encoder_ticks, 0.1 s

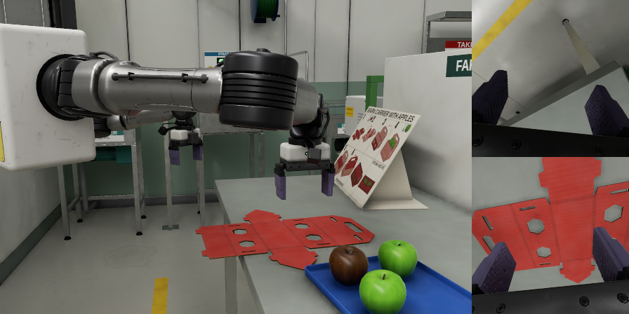R joints 79 87 -87 115 86 -82 -26, 388 -480 976, 0 0 -100, -82 57 0, 94. L joints 67 28 -69 93 70 -100 -27, 549 117 952, 0 0 -100, 100 5 0, 94. Torso joints 346. Base. Camera -330 -969 1209, 71 68 -18, 69 -72 -2
2942,3037,1053,3361,3021,1111,1747,94,2810,2364,1258,3109,2844,913,1743,94,346,0,0,2048

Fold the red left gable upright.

2942,2989,1061,3342,3019,1101,1742,94,2810,2364,1258,3110,2844,914,1743,94,346,0,0,2023
